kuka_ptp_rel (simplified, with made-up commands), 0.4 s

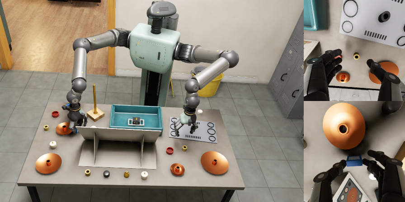R joints 105 22 -125 62 -69 25 -44, 668 -253 47, 1 0 -100, -100 10 -1, 37, tips 0 -28 145, 23 41 146, 0 27 147, -23 41 147. L joints 131 49 -137 102 -71 22 68, 522 356 123, 0 0 -100, -37 93 0, 63, tips 0 41 145, 23 -40 147, 0 -39 147, -23 -40 147. Torso joints 595. Base. Camera 1630 401 1245, -74 -17 -65, -30 95 9

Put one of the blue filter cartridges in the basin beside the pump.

R: PTP_REL {A1 6.30, A2 1.15, A3 3.09, A4 7.72, A5 -4.79, A6 0.52, A7 0.74}
R: GRIP(22.2)
L: GRIP(63.3)
